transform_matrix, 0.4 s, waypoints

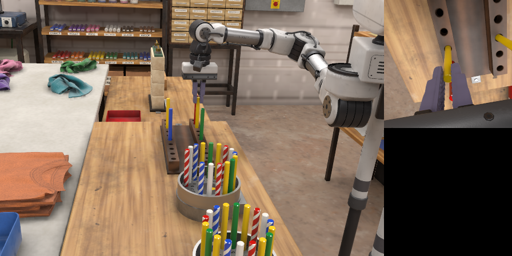R 676 -183 137, 0 -1 -100, 95 32 0, 10. Base. Camera 463 1104 555, 16 -91 -37, -98 -19 4
matrix: -0.318 0.948 -0.002 0.676 0.948 0.318 -0.008 -0.183 -0.007 -0.004 -1.000 0.137; gripper: 0.010
base: 0.000 0.000 0.000

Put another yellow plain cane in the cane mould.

matrix: -0.317 0.949 -0.003 0.674 0.949 0.317 -0.009 -0.173 -0.007 -0.006 -1.000 0.213; gripper: 0.000
